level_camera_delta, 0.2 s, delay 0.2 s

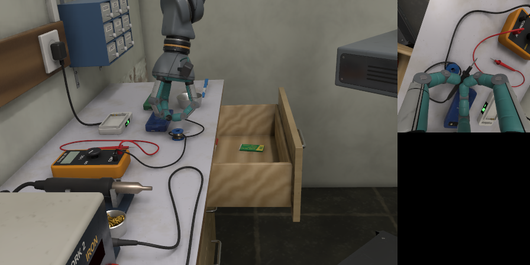R -91 323 839, -19 94 -28, -97 -14 19, 3, tips 0 -15 132, 7 4 131, -5 4 131. Camera 552, -3 39 92, 100 7 0

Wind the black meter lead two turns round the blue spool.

R501500497499494501497t500510494i489493491m511493490
